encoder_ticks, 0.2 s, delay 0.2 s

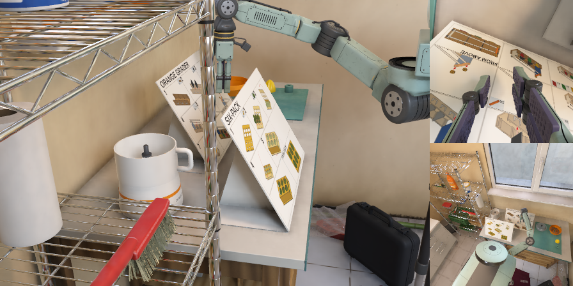R joints 47 106 -74 81 104 -105 10, 784 -36 179, 4 3 -100, -48 88 0, 32. Torso joints 617. Base. Camera 249 1270 602, 36 -84 -40, -92 -39 -3
2581,3257,1208,2966,3230,854,2160,32,617,0,0,2048

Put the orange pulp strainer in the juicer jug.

2657,3260,1161,2906,3227,859,2002,32,619,0,0,2048
